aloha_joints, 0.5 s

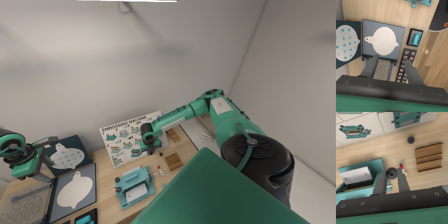R joints 66 53 -98 112 64 -70 -93, 474 -253 158, 1 0 -100, -38 -93 -1, 22. L joints 101 33 -115 96 -82 70 -48, 608 157 333, 0 0 -100, -95 31 0, 59. Torso joints 865. Base. Camera 118 -59 844, 54 -52 -66, -69 -73 0
[1.770, 0.571, -2.010, 1.682, -1.439, 1.224, -0.831, 0.54, 1.146, 0.929, -1.713, 1.961, 1.118, -1.228, -1.626, 0.20, 0.865, 0.000, 0.000, 0.000]

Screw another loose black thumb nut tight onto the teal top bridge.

[1.770, 0.572, -2.010, 1.682, -1.439, 1.224, -0.831, 0.54, 1.200, 0.897, -1.734, 2.025, 1.139, -1.267, -1.915, 0.00, 0.865, 0.000, 0.000, 0.000]
